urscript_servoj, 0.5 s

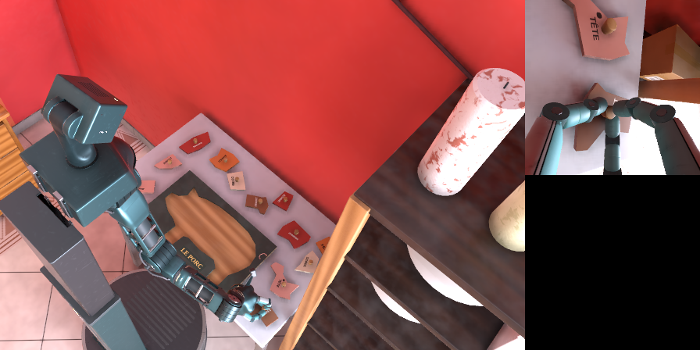R joints 82 11 79 37 -97 14, 260 -403 36, 45 -47 -76, -36 -87 32, 11, tips 0 -16 151, 8 5 148, -13 8 151. Torso joints 765. Base. Camera -202 -645 1736, 42 30 -86, 68 -73 8
servoj([1.4271, 0.1920, 1.3746, 0.6452, -1.6883, 0.2485])
rq_move(237)
set_thumb([0.000, -0.016, 0.151])
set_index([0.008, 0.005, 0.148])
set_middle([-0.013, 0.008, 0.151])
set_torso([0.765])
set_base([0.000, 0.000, 0.0000])

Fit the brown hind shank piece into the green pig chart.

servoj([1.3659, 0.0555, 1.7077, 0.6521, -1.7069, 0.5748])
rq_move(255)
set_thumb([0.000, -0.008, 0.147])
set_index([0.003, 0.002, 0.147])
set_middle([-0.002, 0.001, 0.145])
set_base([0.000, 0.000, 0.0001])
